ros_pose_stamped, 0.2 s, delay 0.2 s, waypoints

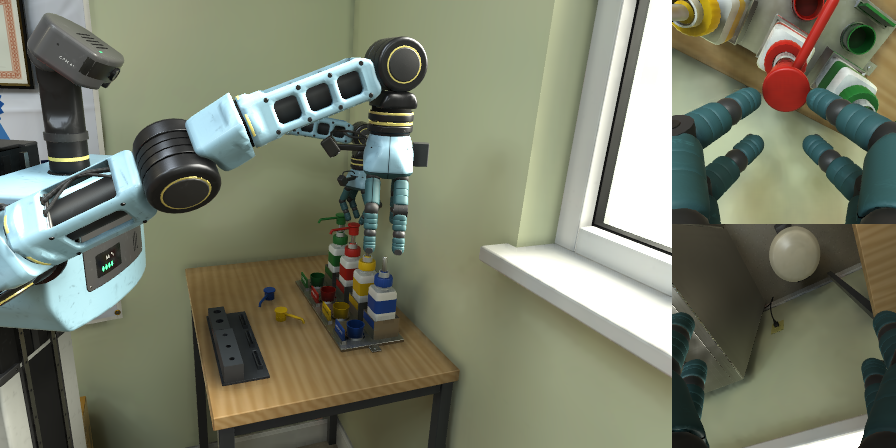R 577 -114 421, 0 0 -100, 0 100 0, 112, tips 19 -66 131, 19 66 131, -19 66 131, -19 -66 131. L 533 518 244, 0 0 -100, -80 59 0, 28, tips 19 22 131, 19 -23 131, -19 -22 131, -19 22 131. Base. Camera 553 -787 642, -6 95 -31, 100 7 4
right_pose: {position: {x: 0.5772, y: -0.1136, z: 0.4212}, orientation: {x: 0.000, y: -1.000, z: 0.001, w: 0.001}}
right_gripper: {position: 0.1117}
right_thumb: {thumb_x: 0.0186, thumb_y: -0.0659, thumb_z: 0.1312}
right_index: {index_x: 0.0186, index_y: 0.0657, index_z: 0.1312}
right_middle: {middle_x: -0.0186, middle_y: 0.0657, middle_z: 0.1312}
right_ring: {ring_x: -0.0186, ring_y: -0.0657, ring_z: 0.1312}
left_pose: {position: {x: 0.5327, y: 0.5184, z: 0.2437}, orientation: {x: 0.450, y: -0.893, z: 0.001, w: 0.001}}
left_gripper: {position: 0.0284}
left_thumb: {thumb_x: 0.0187, thumb_y: 0.0220, thumb_z: 0.1308}
left_index: {index_x: 0.0186, index_y: -0.0225, index_z: 0.1309}
left_middle: {middle_x: -0.0186, middle_y: -0.0225, middle_z: 0.1308}
left_ring: {ring_x: -0.0186, ring_y: 0.0217, ring_z: 0.1311}
base: {forward: 0.0000, left: 0.0000, turn_left: 0.000}

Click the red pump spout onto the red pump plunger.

right_pose: {position: {x: 0.5763, y: -0.1140, z: 0.4211}, orientation: {x: 0.000, y: -1.000, z: 0.000, w: 0.000}}
left_pose: {position: {x: 0.5326, y: 0.5191, z: 0.2441}, orientation: {x: 0.450, y: -0.893, z: 0.000, w: 0.000}}
left_gripper: {position: 0.0153}
left_thumb: {thumb_x: 0.0187, thumb_y: 0.0157, thumb_z: 0.1308}
left_index: {index_x: 0.0186, index_y: -0.0151, index_z: 0.1309}
left_middle: {middle_x: -0.0186, middle_y: -0.0161, middle_z: 0.1308}
left_ring: {ring_x: -0.0186, ring_y: 0.0138, ring_z: 0.1311}
base: {forward: -0.0001, left: -0.0002, turn_left: 0.000}
